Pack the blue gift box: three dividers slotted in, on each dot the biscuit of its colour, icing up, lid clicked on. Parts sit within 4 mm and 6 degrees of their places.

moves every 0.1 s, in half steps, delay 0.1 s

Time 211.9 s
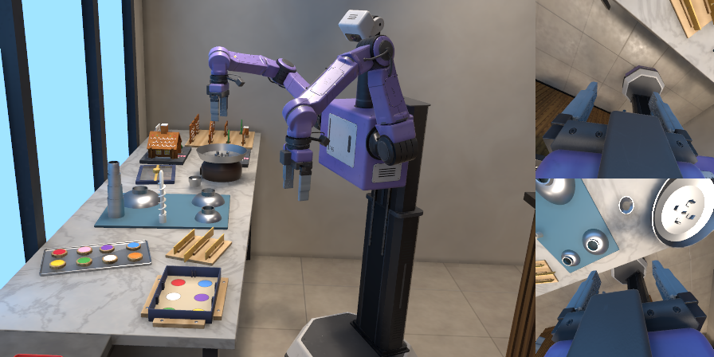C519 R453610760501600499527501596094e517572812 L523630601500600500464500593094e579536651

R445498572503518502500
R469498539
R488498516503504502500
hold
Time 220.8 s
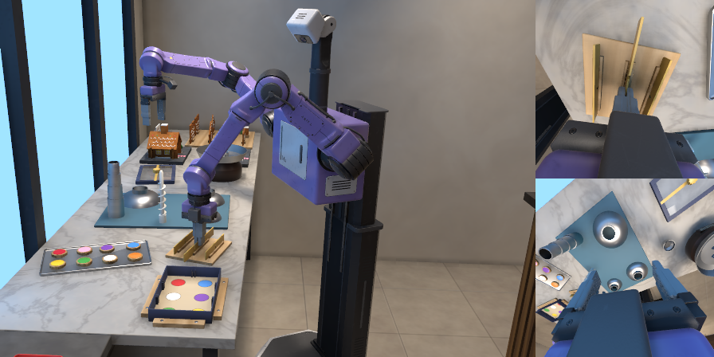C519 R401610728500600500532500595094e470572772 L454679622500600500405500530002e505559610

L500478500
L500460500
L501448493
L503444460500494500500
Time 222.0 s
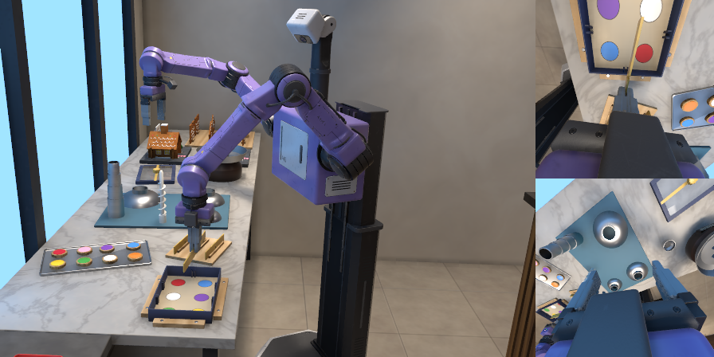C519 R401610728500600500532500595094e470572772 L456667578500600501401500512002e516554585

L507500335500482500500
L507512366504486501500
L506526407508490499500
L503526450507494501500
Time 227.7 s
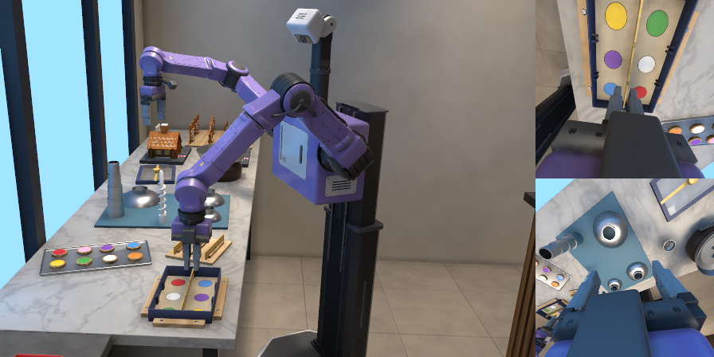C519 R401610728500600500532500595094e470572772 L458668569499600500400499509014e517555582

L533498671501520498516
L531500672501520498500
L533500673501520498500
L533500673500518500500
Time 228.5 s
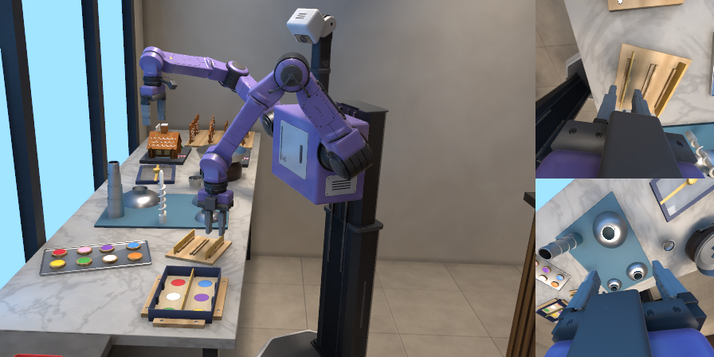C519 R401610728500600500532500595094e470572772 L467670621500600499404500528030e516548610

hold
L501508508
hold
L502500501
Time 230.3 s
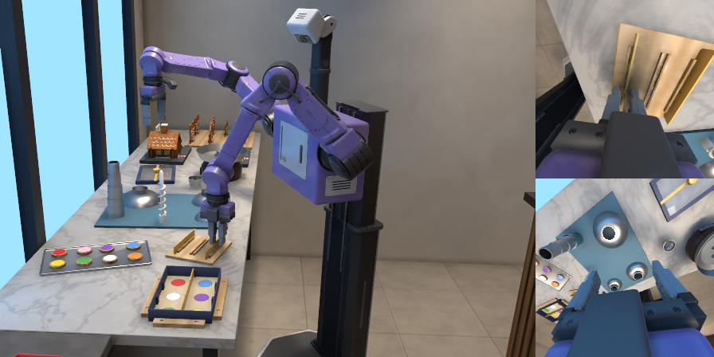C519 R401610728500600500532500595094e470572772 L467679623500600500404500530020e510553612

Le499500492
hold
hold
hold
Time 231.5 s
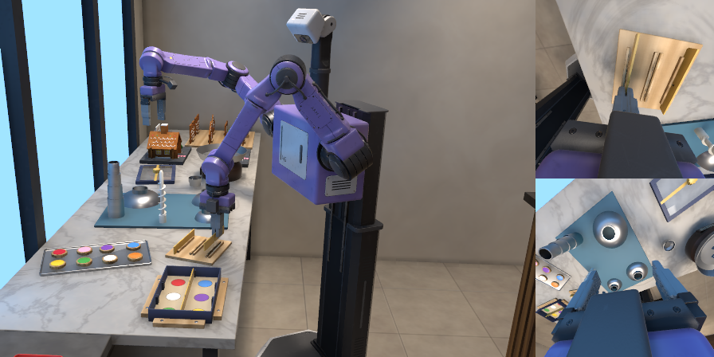C519 R401610728500600500532500595094e470572772 L467670619500600500407500538002e516548606

L488480355500568500500
L485492342500572500500e525522366
L485496337498574499500e529534364
L485498337498574499500
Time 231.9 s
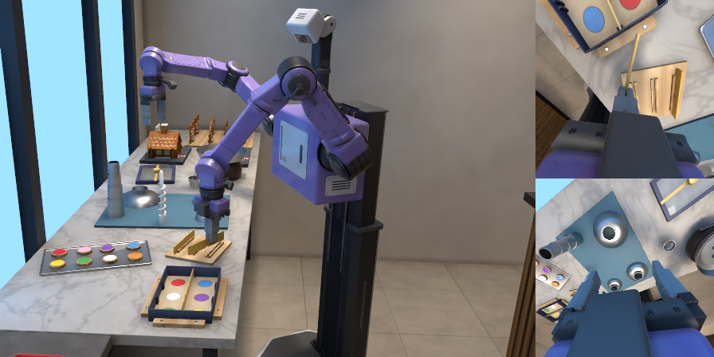C519 R401610728500600500532500595094e470572772 L465667595500600501429499571002e521550585

L485496334497574500500
L485496334499572502500
L486496335499572502500
L485496337497574500500e539566409
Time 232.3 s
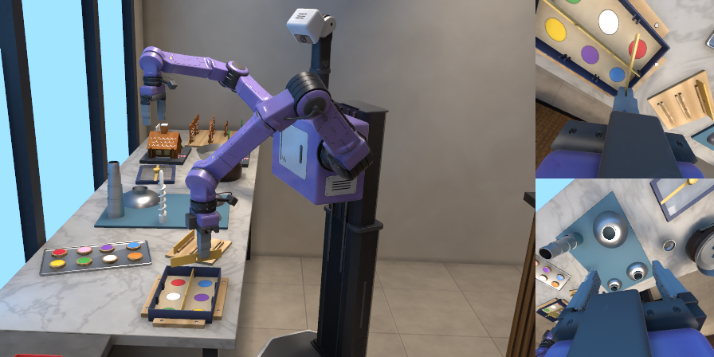C519 R401610728500600500532500595094e470572772 L462666568500600501463499593002e527558566

L485500342498572499500
L490512370499558492500
L496526410499540486500
L499526452499522486500
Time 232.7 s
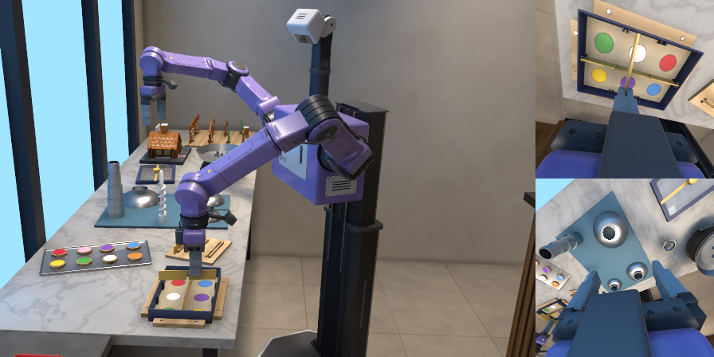C519 R401610728499600500532500595094e470572772 L461668546504600501498499600002e530569555

hold
hold
hold
hold
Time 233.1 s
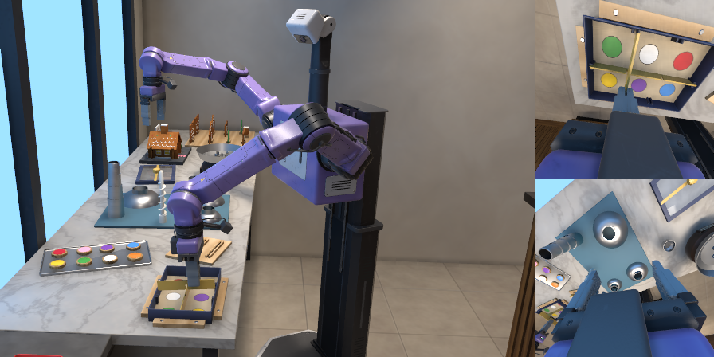C519 R401610728500600500532500595094e470572772 L461670544508600500502500600002e527572555

hold
hold
hold
hold
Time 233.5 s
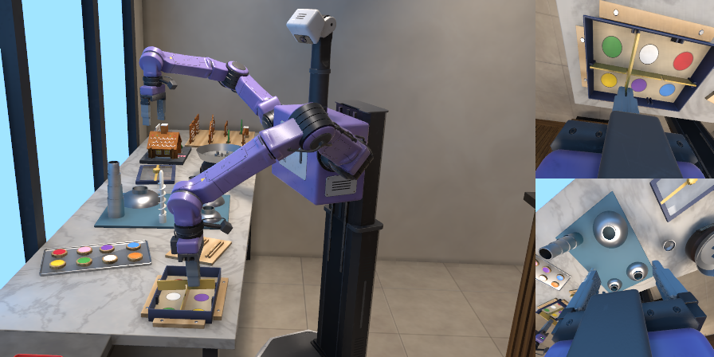C519 R401610728500600500532500595094e470572772 L461670544508600500502500600002e527572555

L500500500
L498504499
L497510500
L497514500
L499514502
L497512500
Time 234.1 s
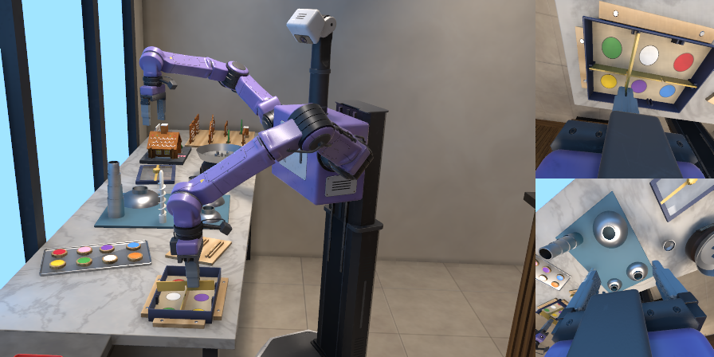C519 R401610728500600500532500595094e470572772 L460671543508600500502500600002e526573555

L494510500499500502500
L494510500499500504500
L497510500499500507500
L500510500499500510500
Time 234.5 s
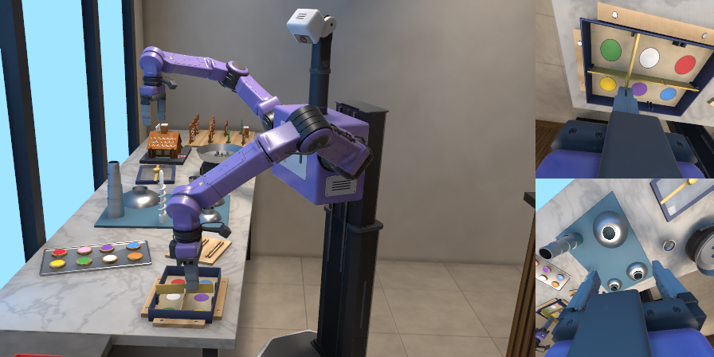C519 R401610728500600500532500595094e470572772 L459673544506600500502500600002e526573555

L502510501501500511500
L503512500
L503514500502498507500
L501514498
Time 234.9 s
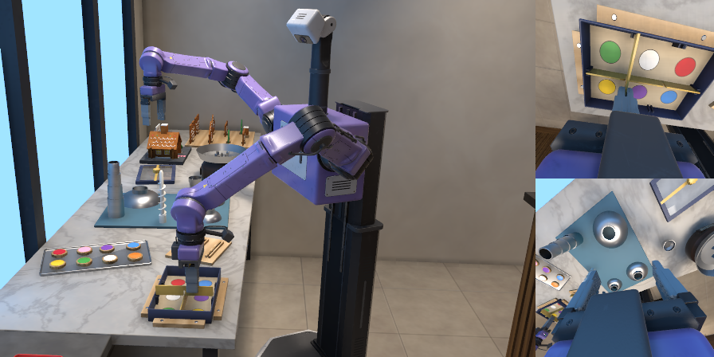C519 R401610728500600500532500595094e470572772 L460675544501600500502500600002e528573554

L501514498
L500514500
L500514500
L500516500
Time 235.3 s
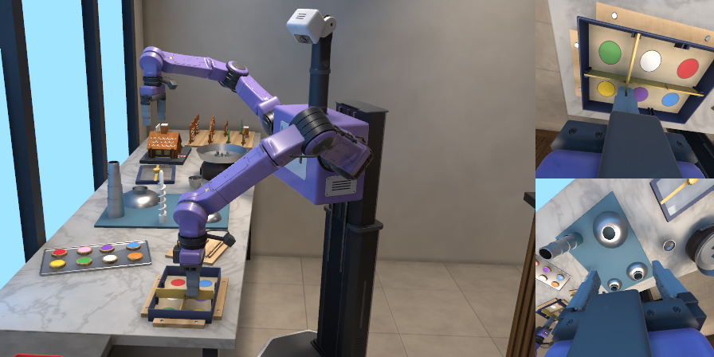C519 R401610728500600500532500595094e470572772 L460677544500600500501500600002e528574554

L500516500
L500514500
L500512500
L500510500
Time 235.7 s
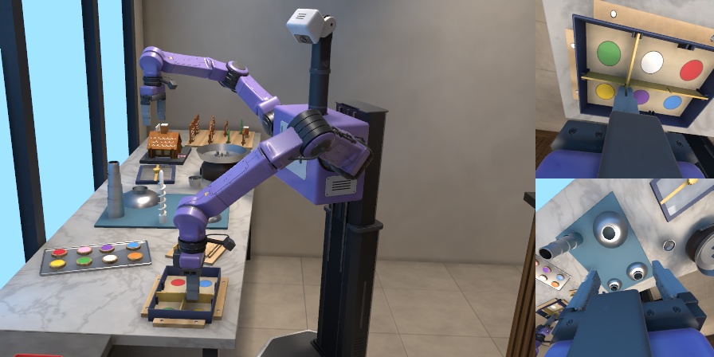C519 R401610728500600500532500595094e470572772 L460680544500600500501500600002e527576554

hold
hold
L500502500
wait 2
L503502500500500500512
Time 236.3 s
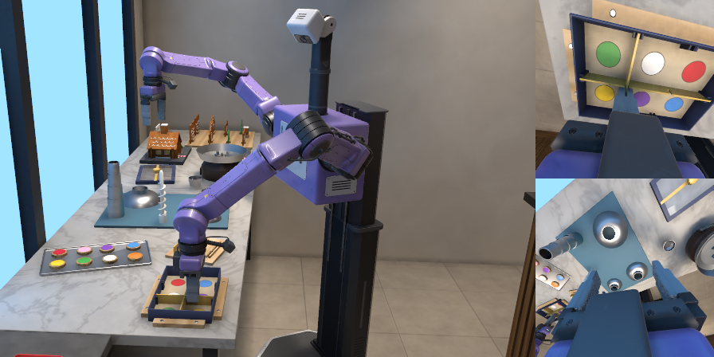C519 R401610728500600500532500595094e470572772 L460681544500600500501500600002e526576554

hold
hold
L500500500
hold
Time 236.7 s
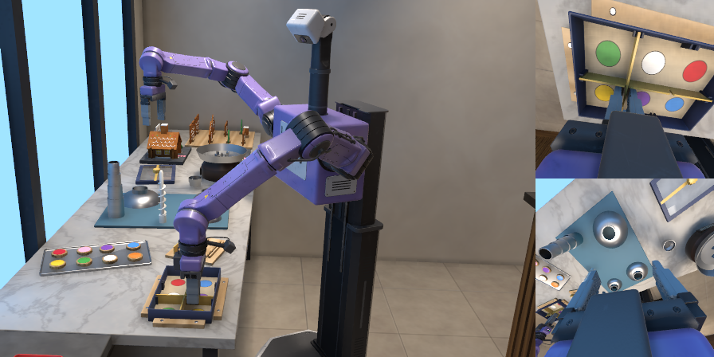C519 R401610728500600500532500595094e470572772 L460681544500600500501500600014e526576554

hold
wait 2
L500486500
L500472500e513490498
L500452500e520480499
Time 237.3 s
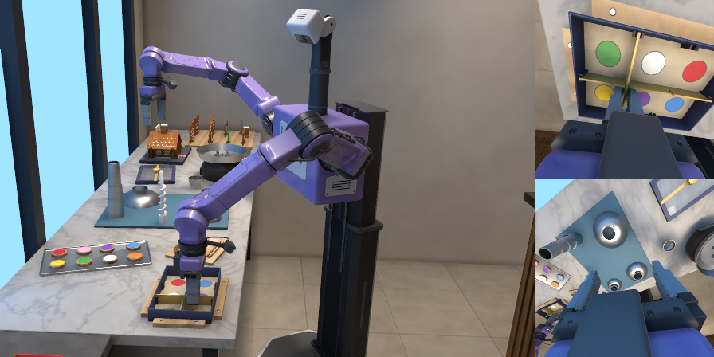C519 R401610728500600500532500595094e470572772 L460681544500600500501500600014e527575554

L499438504500498500500e521472503
L495430530500482500500e513456519
L488430563500464500500e500444537
L481450605500448500500e477440557
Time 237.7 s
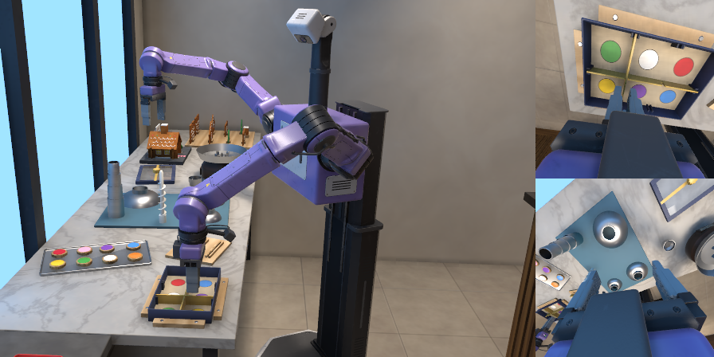C519 R401610728500600500532500595094e470572772 L459671546500600500497500600014e530569556

L475474634500440500500e457444571
L473494651500438500500e444452584
L472502655500436500516e439460593
L472504655501436498500
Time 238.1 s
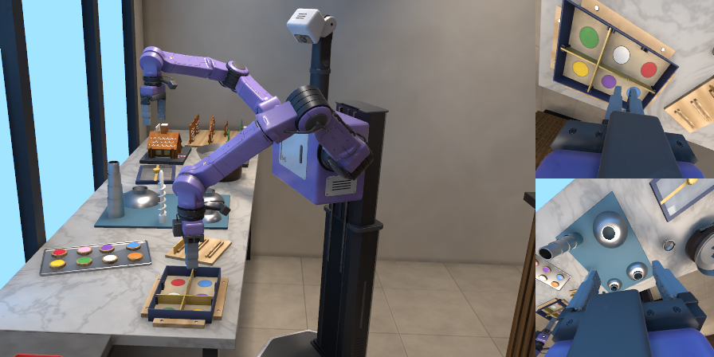C519 R401610728500600500532500595094e470572772 L456666563499600500469500595014e524562565

L474504657501436498500
L474504657502438501500
L472504658502438501500
L471504657502436501500e456494613
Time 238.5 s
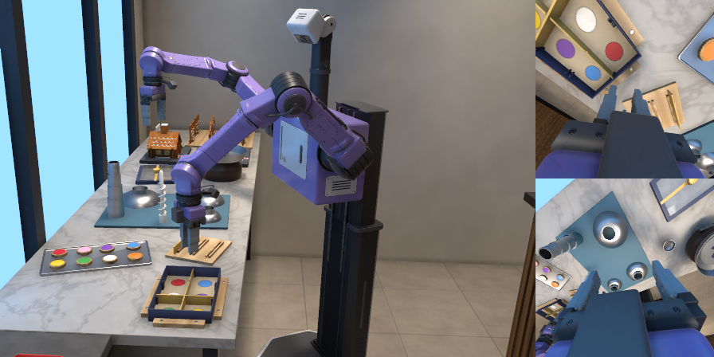C519 R401610728500600500532500595094e470572772 L451667592500600499434500575030e513556587

L471504657500436500500e460502614
L472506655500436500500
L474510649502440501500e469518603
L481524618502452501500e471528570
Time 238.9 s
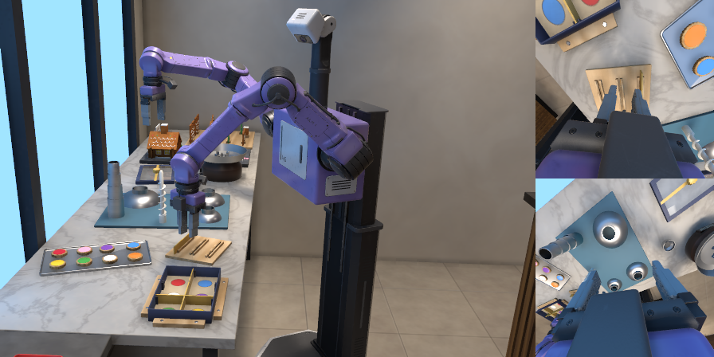C519 R401610728500600500532500595094e470572772 L446668617500600499412501547030e506557606

L488536579502468501500e471534533
L493534539
hold
hold
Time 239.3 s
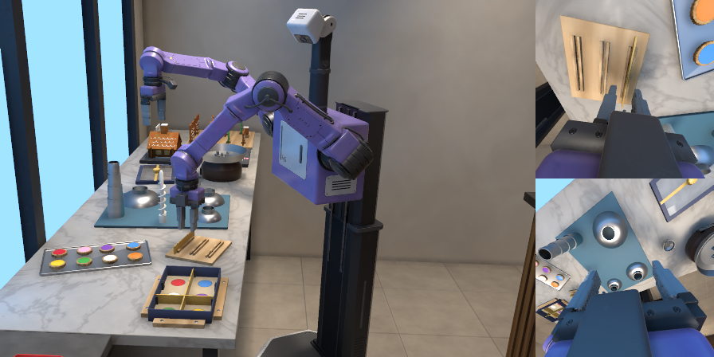C519 R401610728500600500532500595094e470572772 L444672631500600499405500530030e503561611

hold
hold
hold
hold
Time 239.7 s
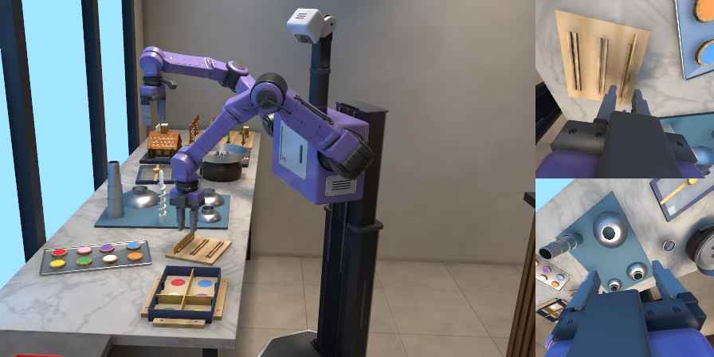C519 R401610728500600500532500595094e470572772 L444673631500600499405500530030e503562610

hold
hold
hold
L500518500500500500490e492512491
L501534498e483524483
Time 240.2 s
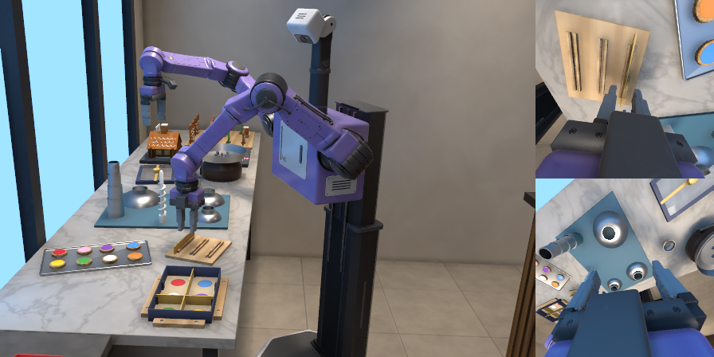C519 R401610728500600500532500595094e470572772 L444673631500600499405500530030e503562610

L501542498e480530480
L501536498e483524483
L500522500e489516491
Le495508496
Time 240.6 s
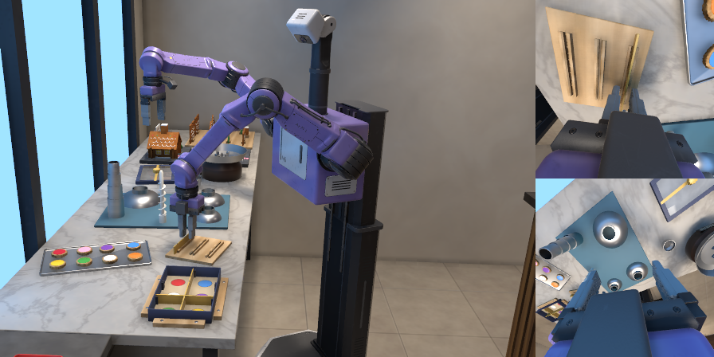C519 R401610728500600500532500595094e470572772 L444679631500600500405500530020e500566607

hold
L502500501500500500480
hold
hold
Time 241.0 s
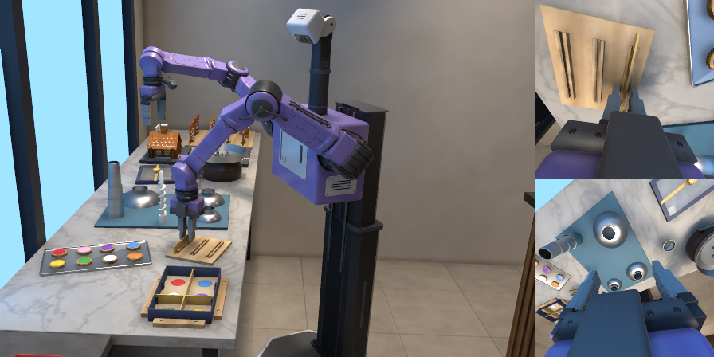C519 R401610728500600500532500595094e470572772 L444680631500600499405500530002e500567607

L500500500
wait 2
L500490500
L500476500
L500458500
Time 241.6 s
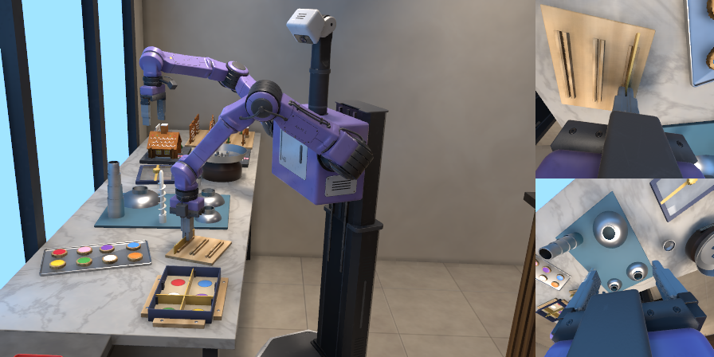C519 R401610728500600500532500595094e470572772 L444679631500600499405500530002e500566607

L502448494501504498500
L510446461501524498500
L519450419501548498500
L530464376500568500500
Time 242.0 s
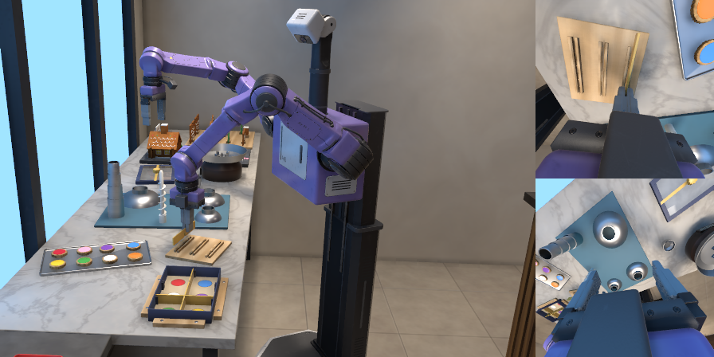C519 R401610728500600500532500595094e470572772 L445670626500600500408500540002e504561602

L535478348500580500500e550488369
L540490337500584500500e556504358
L541496332500586500500e564516358
L541498332498586499500e572524367
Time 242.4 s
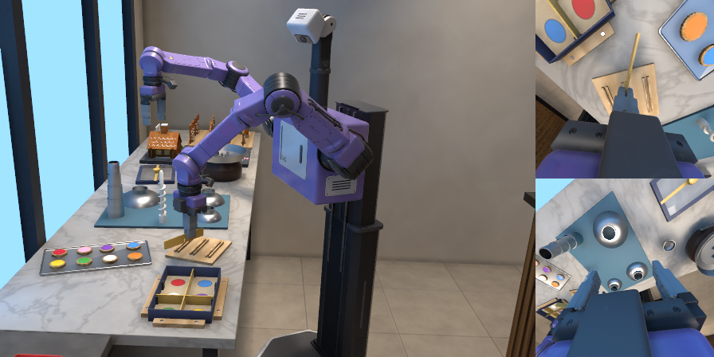C519 R401610728500600500532500595094e470572772 L451667601500600501435499576002e513560580

L541496332498588499500e579534375
L541496332498588499500e583540385
L540498337498584499500e580548398
L535514364499568492500
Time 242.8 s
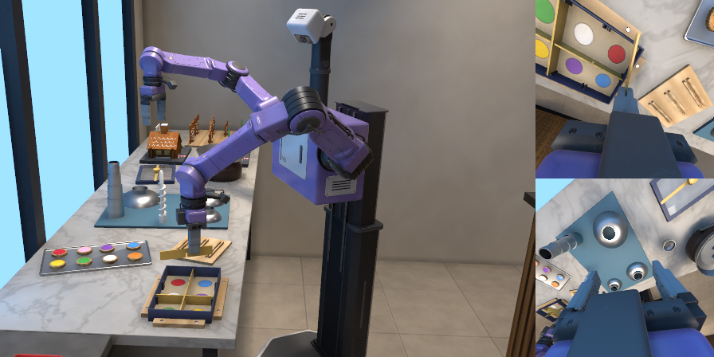C519 R401610728500600500532500595094e470572772 L457666574500600501479499598002e526566560

L528526403500548484500
L517528446499528486500
hold
hold
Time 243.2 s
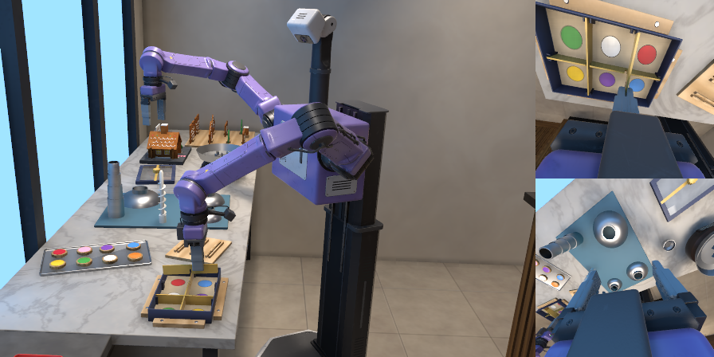C519 R400610728500600500532500595094e470572772 L461670562507600500501500600002e529572555

hold
hold
hold
hold
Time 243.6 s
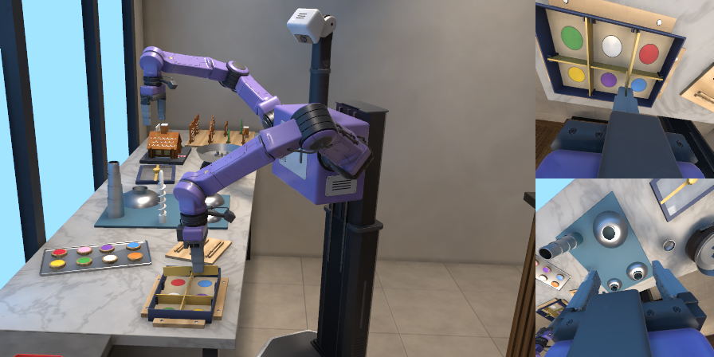C519 R401610728500600500532500595094e470572772 L461670562507600500502500600002e529572555

hold
hold
hold
L498502499
L498506499
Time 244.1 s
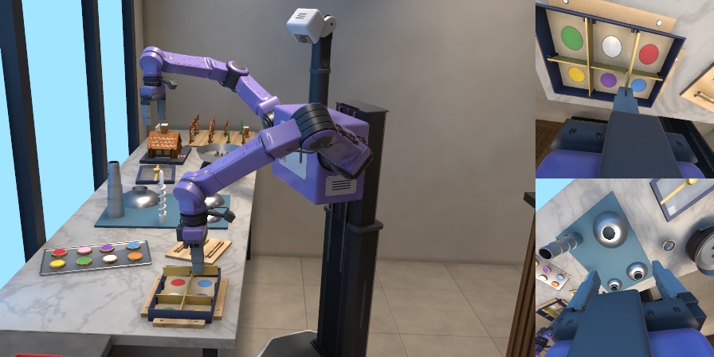C519 R401610728500600500532500595094e470572772 L461670562507600500501500600002e528572555

L497510500
L497514500
L497514500
L496512499
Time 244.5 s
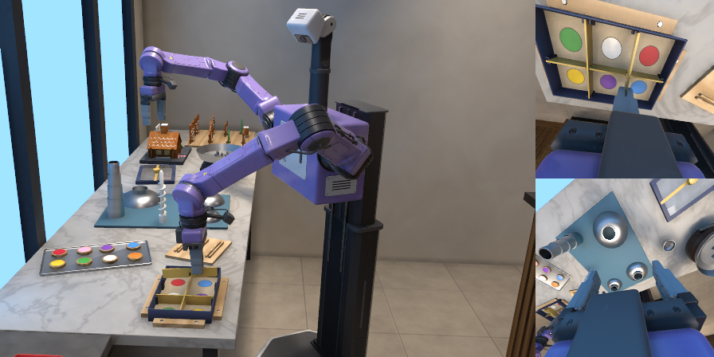C519 R401610728500600500532500595094e470572772 L460672562507600500501500600002e527573555

L494510500
L494510500500500503500
L499510502501500508500
L501512498501500511500
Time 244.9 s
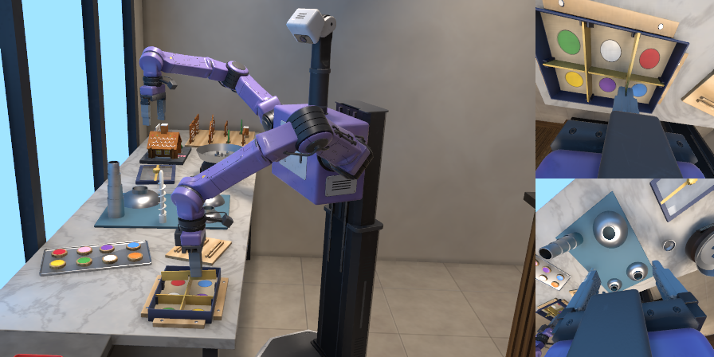C519 R401610728500600500532500595094e470572772 L460674562506600500501500600002e526573555

L504512498501500511500
L504512498
L503512500499500504500
L502514501
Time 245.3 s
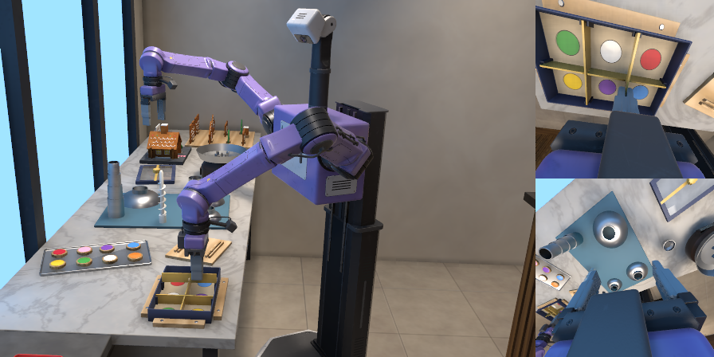C519 R401610728500600500532500595094e470572772 L460676561501600500501500600002e529574553

L502514501
L500516500
L500514500
L500516500
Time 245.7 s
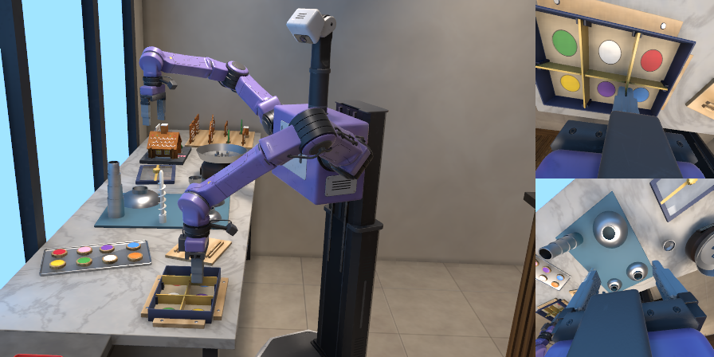C519 R401610728500600500532500595094e470572772 L460678561500600500501500600002e528575554

L500514500
L500514500
L500512500
hold
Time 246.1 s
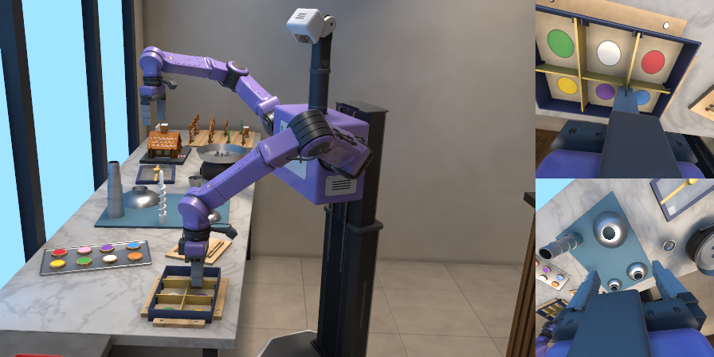C519 R401610728500600500532500595094e470572772 L460681561500600500501500600002e527576554

L500506500
hold
hold
L500502500501500498512
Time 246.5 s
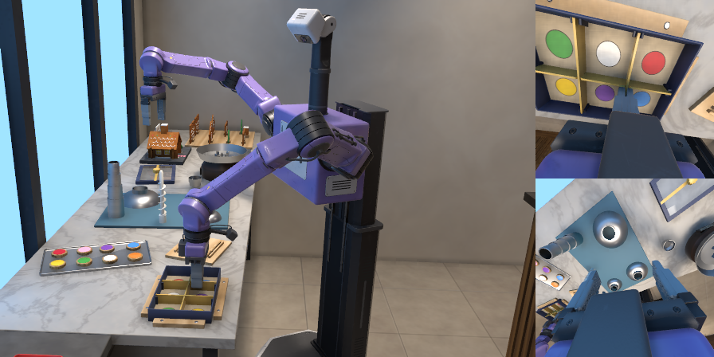C519 R401610728500600500532500595094e470572772 L460681562500600500501500600002e527576554

hold
hold
hold
hold
hold
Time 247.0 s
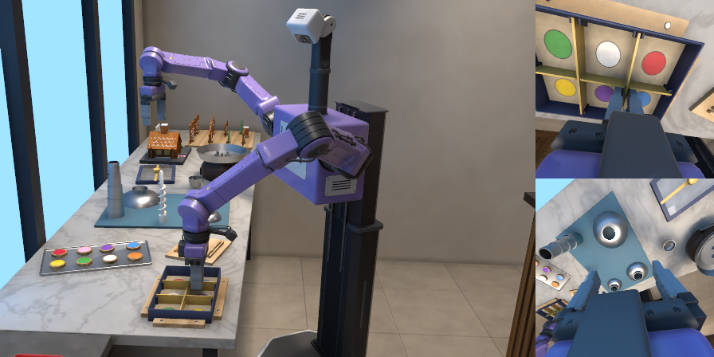C519 R401610728500600500532500595094e470572772 L460681562500600500501500600014e527576553

L500488500
L500474500e514492496
L500454500
L507440495
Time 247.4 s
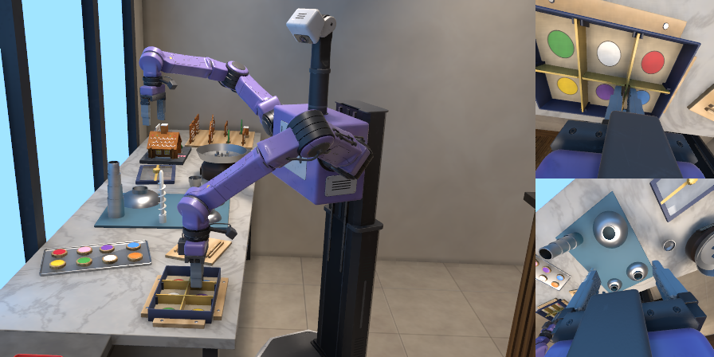C519 R401610728500600500532500595094e470572772 L460678561500600500501500600014e528575553

L525436471
L552442439
L580458407500500500500e605496461
L598474386e623514455
